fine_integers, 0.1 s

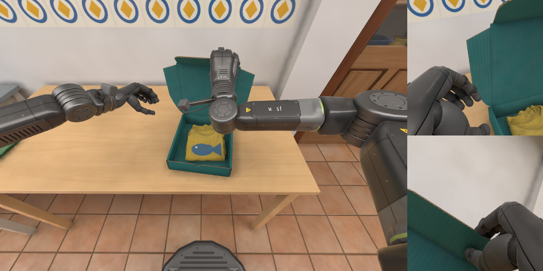R 607 -39 347, 95 -2 -32, 32 -1 95, 0, tips 15 39 124, 21 54 125, 5 53 125, -13 52 122, -28 56 109. L 546 179 222, 21 -58 -79, -95 8 -31, 35, tips 15 -22 124, 21 -72 125, 4 -72 125, -13 -73 122, -27 -75 109. Base. Head 0 46. Camera 95 2 573, 66 0 -75, 0 -100 0
60743,-3913,34730,14617,14219,10241,0,1468,3915,12382,2089,5361,12524,461,5273,12503,-1250,5248,12168,-2760,5596,10884,54599,17913,22229,17837,-21284,8968,3514,1511,-2167,12416,2106,-7175,12539,391,-7187,12541,-1259,-7251,12177,-2723,-7465,10916,0,0,0,1,7983

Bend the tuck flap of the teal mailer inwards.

61267,-3989,34440,14605,14002,10349,0,1625,5322,11891,2021,4476,12181,473,4959,12354,-1204,5041,12103,-2694,5292,10792,54609,17886,22212,17835,-21285,8964,3458,1507,-2217,12442,2102,-7182,12502,390,-7094,12495,-1263,-7283,12180,-2717,-7449,10916,7,10,1,3,7983
